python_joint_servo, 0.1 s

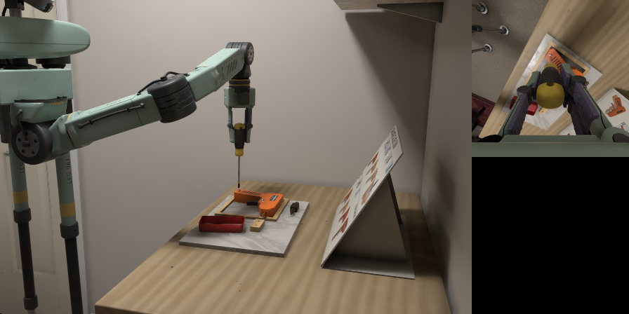R joints -18 106 -76 81 -75 105 -39, 498 481 215, -1 0 -100, 62 78 0, 30. Torso joints 608. Camera 1294 -687 449, -56 80 -21, 82 57 0
arm.servo_j([-0.308, 1.858, -1.332, 1.417, -1.309, 1.838, -0.672])
arm.gripper.move(0.030)
torso.move(0.608)

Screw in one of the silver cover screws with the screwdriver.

arm.servo_j([-0.308, 1.856, -1.329, 1.420, -1.317, 1.839, -1.203])
arm.gripper.move(0.000)
